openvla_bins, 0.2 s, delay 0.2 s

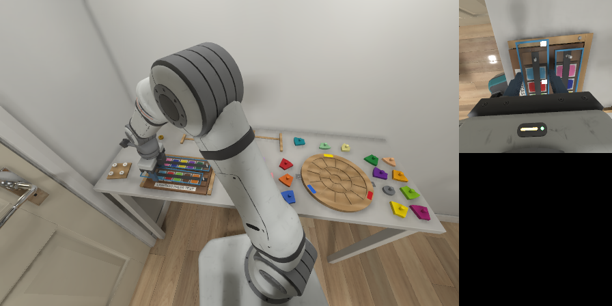R -287 76 695, -8 63 77, 13 -76 64, 55. Base. Camera 1444, 0 -66 -75

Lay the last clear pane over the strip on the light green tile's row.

128 126 125 128 134 123 107 128 128 128
